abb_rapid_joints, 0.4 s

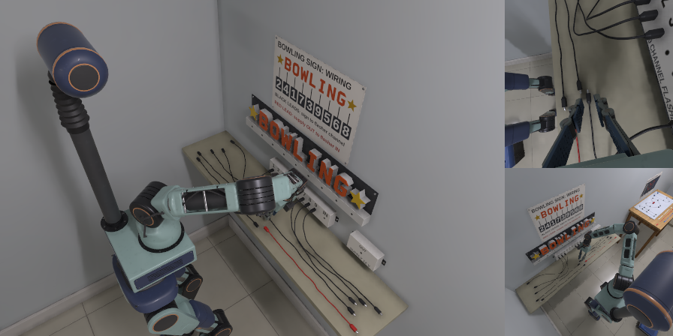R joints 58 60 57 110 -41 45 -80, 464 -25 46, -4 35 -93, 99 12 0, 26. Torso joints 375. Base. Camera -145 -784 1205, 41 60 -68, 83 -56 1
MoveAbsJ [58.3,60.4,56.9,109.6,-40.7,45.4,-79.9], vmax, fine, tool0;
g_MoveTo 26.0;
Set_torso [375.1];
Set_base [0.0,0.0,0.0];

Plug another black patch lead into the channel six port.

MoveAbsJ [56.2,62.1,54.4,109.6,-42.4,42.7,-79.0], vmax, fine, tool0;
